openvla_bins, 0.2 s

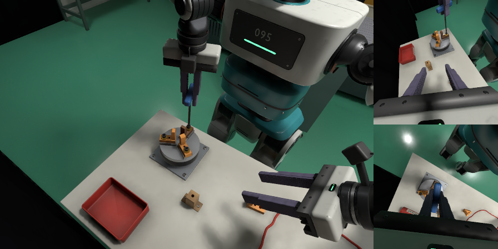R 9 -71 614, -2 65 76, 97 19 -13, 17. L 155 136 471, -58 9 81, 69 -47 55, 60. Base. Camera 634, 2 -65 -76

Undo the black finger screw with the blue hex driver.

128 128 128 126 184 193 0 128 128 128 128 128 128 119 128 128 128
